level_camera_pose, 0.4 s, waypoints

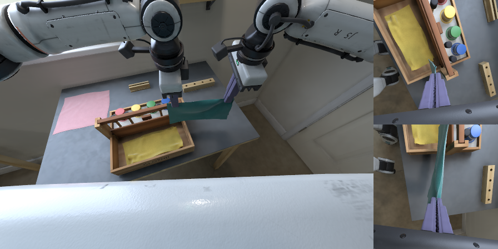R 148 328 315, -1 99 15, -10 -15 98, 2. L -41 330 295, 0 99 15, -10 -15 98, 2. Base. Head -2 58. Camera 541, 0 85 53, 100 0 0
R537582329499599515490485598002 L490582324500599515490485598002 B500500500 E500500

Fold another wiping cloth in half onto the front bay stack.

R526582321499598521497479598004 L478583320500598521498479598004
